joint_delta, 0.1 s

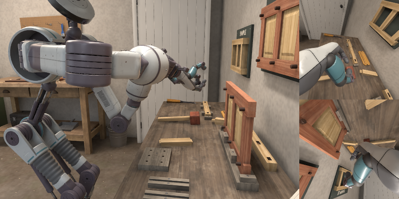R joints 117 43 -94 118 30 -31 -104, 778 71 343, 73 63 27, 5 34 -94, 31, tips 23 23 137, 24 95 140, 9 54 92. L joints 49 5 -2 139 -28 -115 89, 646 302 258, 73 -13 -67, -2 -98 18, 12, tips 24 -35 133, 26 -81 136, 9 -54 93. Torso joints 412. Base. Camera 709 -1045 466, -18 96 -22, 98 18 -2

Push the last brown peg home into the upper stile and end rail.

R493537513578481460519509t497493510i498505509m500500500 L500500499500499499500499t501500500i500500501m500500499 B500500500
